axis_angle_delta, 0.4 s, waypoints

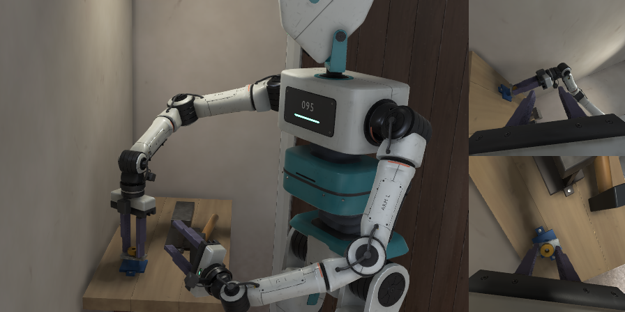R 508 -279 793, 0 0 -100, -39 92 0, 43. L 483 -73 909, 9 -98 20, -22 18 96, 60. Base. Camera 1114 1181 1533, -52 -81 -28, -85 53 4

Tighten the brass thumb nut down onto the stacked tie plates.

right position: 0.0 0.0 0.1; rotation: 0.03 -0.07 1.00 1.0; gripper: 2.4
left position: 0.0 0.0 0.0
base: 0.0 0.0 0.0
